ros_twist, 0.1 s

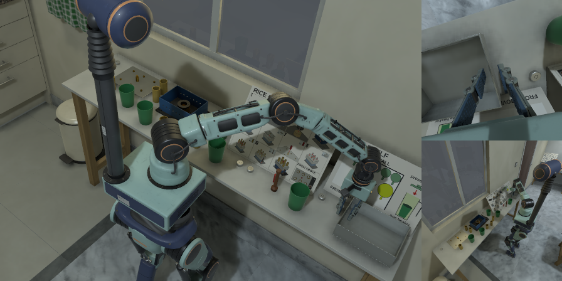R 396 -541 63, -1 0 -100, 6 100 0, 32. Base. Camera -726 -583 1308, 63 36 -69, 55 -83 6

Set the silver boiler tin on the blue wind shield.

twist: {linear: {x: -0.002, y: -0.001, z: -0.007}, angular: {x: 0.00, y: 0.00, z: 0.00}}
gripper: {position: 0.000}
cmd_vel: {linear: {x: 0.000, y: 0.000}, angular: {z: 0.00}}
